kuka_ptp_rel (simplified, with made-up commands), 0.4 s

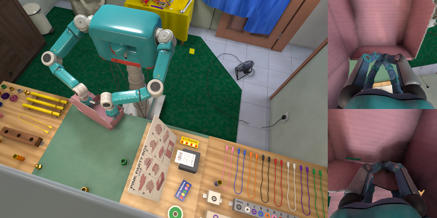R joints 53 44 -69 101 -121 80 -62, 438 -193 24, 10 -1 -100, 62 -78 7, 5, tips 0 -8 124, 6 0 121, 0 10 123, -8 0 123. L joints 71 18 -69 75 -109 87 -83, 474 29 91, 0 -1 -100, -88 -48 0, 2, tips 0 7 122, 8 0 122, 0 -8 122, -8 0 122. Torso joints 471. Base. Camera 933 481 1253, -45 -11 -88, -25 97 1

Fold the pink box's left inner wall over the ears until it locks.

R: PTP_REL {A1 0.27, A2 -0.30, A3 0.05, A4 -0.09, A5 0.20, A6 0.29, A7 0.15}
R: GRIP(23.4)
R: SET_thumb({thumb_x 0.0, thumb_y -12.9, thumb_z -0.5})
R: SET_index({index_x 13.6, index_y 0.0, index_z 1.4})
R: SET_middle({middle_x 0.0, middle_y 12.1, middle_z 0.5})
R: SET_ring({ring_x -12.5, ring_y 0.0, ring_z 0.4})
L: PTP_REL {A1 -0.62, A2 -0.64, A3 -0.64, A4 -1.51, A5 -0.48, A6 -1.13, A7 -0.80}
L: GRIP(3.4)
L: SET_thumb({thumb_x 0.0, thumb_y 7.5, thumb_z 3.9})
L: SET_index({index_x 8.9, index_y 0.0, index_z 5.8})
L: SET_middle({middle_x 0.0, middle_y -8.3, middle_z 5.6})
L: SET_ring({ring_x -9.9, ring_y 0.0, ring_z 5.5})
